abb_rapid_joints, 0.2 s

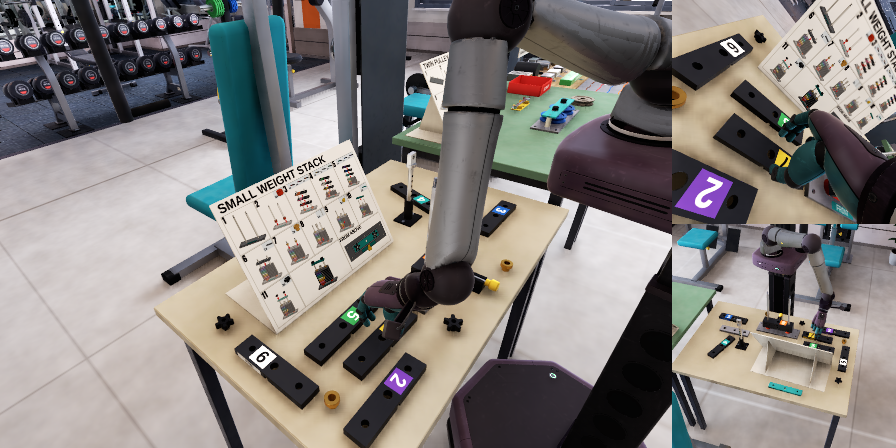R joints -64 75 18 92 84 -53 -35, 267 424 48, 5 -12 -99, 99 14 4, 46, tips 15 19 124, 23 80 125, 6 79 125, -10 40 65, -21 40 59. Torso joints 832. Base. Camera -84 801 640, 65 -51 -56, -64 -76 -5
MoveAbsJ [-64.0,74.9,17.6,92.1,84.1,-53.3,-34.5], vmax, fine, tool0;
g_MoveTo 45.9;
Set_thumb [15.4,18.7,124.2];
Set_index [23.5,79.7,125.5];
Set_middle [6.0,79.4,125.1];
Set_ring [-10.3,40.2,65.0];
Set_little [-21.3,39.6,58.6];
Set_torso [831.8];
Set_base [0.0,0.0,0.0];

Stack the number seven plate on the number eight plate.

MoveAbsJ [-64.6,79.0,16.8,89.1,82.6,-52.7,-33.1], vmax, fine, tool0;
g_MoveTo 53.9;
Set_thumb [15.4,12.1,124.3];
Set_index [23.4,81.6,125.6];
Set_middle [6.0,81.9,125.1];
Set_ring [-9.9,40.2,65.8];
Set_little [-21.3,39.5,59.3];
Set_base [0.0,-0.1,0.0];
